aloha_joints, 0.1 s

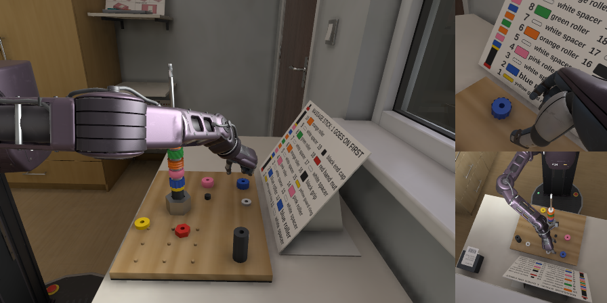R joints 97 27 -113 85 69 -34 79, 610 2 110, -4 41 -91, 100 6 -1, 33, tips 13 8 104, 12 71 105, 5 36 62, -8 34 55, -17 33 50. Torso joints 536. Base. Camera 450 -653 472, 17 90 -41, 98 -17 2
[1.687, 0.464, -1.966, 1.485, 1.211, -0.599, 1.383, 0.41, 0.013, 0.008, 0.104, 0.012, 0.071, 0.105, 0.005, 0.036, 0.062, -0.008, 0.034, 0.055, -0.017, 0.033, 0.050, 0.536, 0.000, 0.000, 0.000]

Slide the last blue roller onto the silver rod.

[1.606, 0.339, -1.955, 1.339, 1.119, -0.615, 1.482, 0.41, 0.013, 0.008, 0.104, 0.012, 0.071, 0.105, 0.005, 0.036, 0.062, -0.008, 0.034, 0.055, -0.017, 0.032, 0.050, 0.536, 0.000, 0.000, 0.000]
